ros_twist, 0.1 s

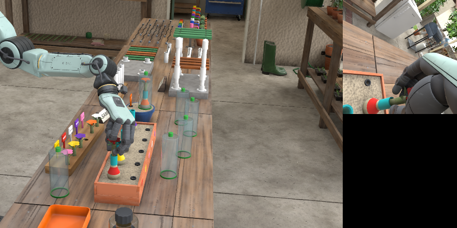R 796 -217 163, -12 -31 -94, 85 -52 7, 19, tips 19 37 147, 31 75 149, 10 74 149, -13 50 71. Base. Camera 1269 -1467 817, -22 90 -37, 97 25 5

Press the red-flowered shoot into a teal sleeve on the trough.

twist: {linear: {x: 0.001, y: 0.012, z: -0.003}, angular: {x: 0.00, y: 0.00, z: 0.00}}
gripper: {position: 0.024}
thumb: {thumb_x: 0.000, thumb_y: 0.010, thumb_z: 0.004}
index: {index_x: 0.000, index_y: 0.000, index_z: 0.000}
middle: {middle_x: 0.000, middle_y: -0.037, middle_z: 0.008}
ring: {ring_x: 0.000, ring_y: 0.010, ring_z: 0.017}
cmd_vel: {linear: {x: 0.000, y: 0.000}, angular: {z: 0.00}}
